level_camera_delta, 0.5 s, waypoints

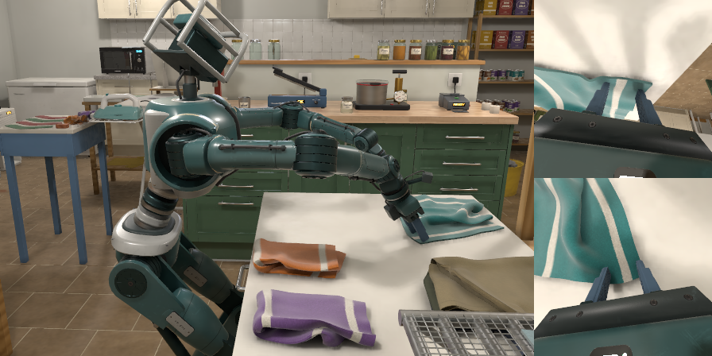R 397 494 1185, 52 85 10, 20 0 -98, 46. L 421 493 1490, 52 85 -10, 20 0 98, 47. Base. Camera 1312, 0 28 96, 100 0 0

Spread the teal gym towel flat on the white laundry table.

R500504500500500500494 L500503500500500500493
